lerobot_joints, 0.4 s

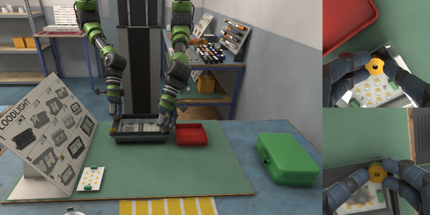R joints -31 -13 86 -33 -45 -126, 380 -93 845, -1 -1 -100, -99 11 1, 15, tips 0 -17 144, 12 15 146, -12 15 146. L joints -7 -1 75 30 -43 132, 480 131 847, -1 0 -100, 77 -63 -1, 15, tips 0 17 144, 12 -15 146, -12 -15 146. Torso joints 837. Base. Camera 1183 70 1347, -87 4 -50, 5 100 1
{"right_j1.pos": -30.7, "right_j2.pos": -13.1, "right_j3.pos": 86.3, "right_j4.pos": -32.8, "right_j5.pos": -45.1, "right_j6.pos": -125.7, "right_grip.pos": 12, "right_thumb_x.pos": 0.0, "right_thumb_y.pos": -17.1, "right_thumb_z.pos": 144.3, "right_index_x.pos": 11.5, "right_index_y.pos": 15.1, "right_index_z.pos": 145.8, "right_middle_x.pos": -11.5, "right_middle_y.pos": 14.7, "right_middle_z.pos": 145.6, "left_j1.pos": -7.4, "left_j2.pos": -1.0, "left_j3.pos": 74.9, "left_j4.pos": 30.1, "left_j5.pos": -43.1, "left_j6.pos": 131.6, "left_grip.pos": 12, "left_thumb_x.pos": 0.0, "left_thumb_y.pos": 16.9, "left_thumb_z.pos": 144.4, "left_index_x.pos": 11.5, "left_index_y.pos": -15.1, "left_index_z.pos": 145.7, "left_middle_x.pos": -11.5, "left_middle_y.pos": -15.1, "left_middle_z.pos": 145.6, "t1.pos": 836.6, "forward.pos": 0.0, "left.pos": 0.0, "turn_left.pos": 0.0}

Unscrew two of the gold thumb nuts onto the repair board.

{"right_j1.pos": -28.0, "right_j2.pos": -14.6, "right_j3.pos": 87.4, "right_j4.pos": -24.2, "right_j5.pos": -37.5, "right_j6.pos": -142.4, "right_grip.pos": 0, "right_thumb_x.pos": 0.0, "right_thumb_y.pos": -3.9, "right_thumb_z.pos": 139.4, "right_index_x.pos": 11.5, "right_index_y.pos": 4.8, "right_index_z.pos": 141.9, "right_middle_x.pos": -11.5, "right_middle_y.pos": 4.6, "right_middle_z.pos": 141.7, "left_j1.pos": -9.5, "left_j2.pos": -2.2, "left_j3.pos": 76.1, "left_j4.pos": 20.6, "left_j5.pos": -37.5, "left_j6.pos": 148.5, "left_grip.pos": 0, "left_thumb_x.pos": 0.0, "left_thumb_y.pos": 3.0, "left_thumb_z.pos": 139.1, "left_index_x.pos": 11.5, "left_index_y.pos": -5.8, "left_index_z.pos": 142.2, "left_middle_x.pos": -11.5, "left_middle_y.pos": -5.4, "left_middle_z.pos": 142.0, "t1.pos": 836.7, "forward.pos": -0.1, "left.pos": -0.1, "turn_left.pos": 0.0}
